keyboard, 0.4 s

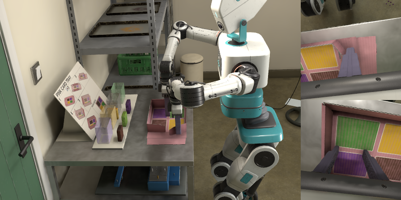R 26 989 1759, 0 100 0, -9 0 -100, 68. L 68 976 1522, 1 100 3, -9 3 -100, 0. Base. Camera 1003, -3 46 89, 100 7 0

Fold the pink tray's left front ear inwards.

L> d9 f1 w61 i10 l1
